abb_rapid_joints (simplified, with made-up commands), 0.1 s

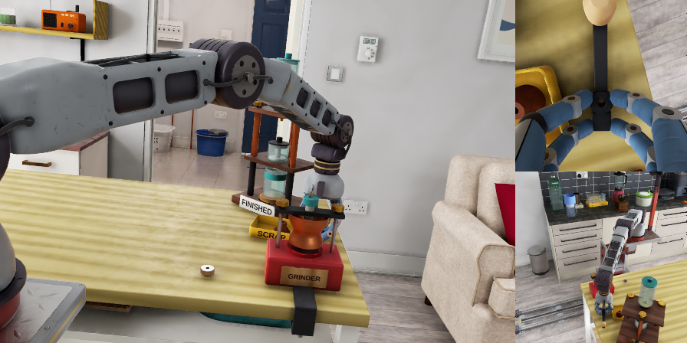R joints 40 74 40 0 65 69, 827 -500 33, 1 -1 -100, -32 -95 0, 16, tips 19 -15 146, 18 17 146, -18 16 146, -18 -16 146. Torso joints 507. Base. Camera -230 -342 454, 96 0 -26, 3 -100 10
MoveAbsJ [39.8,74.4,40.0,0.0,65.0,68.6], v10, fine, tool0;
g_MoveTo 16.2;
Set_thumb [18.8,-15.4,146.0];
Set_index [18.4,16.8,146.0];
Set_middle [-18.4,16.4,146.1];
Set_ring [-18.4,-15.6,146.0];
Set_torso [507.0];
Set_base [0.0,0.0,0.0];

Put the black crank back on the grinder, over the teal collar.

MoveAbsJ [40.0,70.0,43.3,0.0,66.1,66.0], v300, fine, tool0;
g_MoveTo 1.3;
Set_thumb [18.5,1.0,138.4];
Set_index [18.4,-6.9,135.1];
Set_middle [-18.4,-8.1,134.4];
Set_ring [-18.4,8.1,135.3];
Set_base [0.1,0.1,0.0];
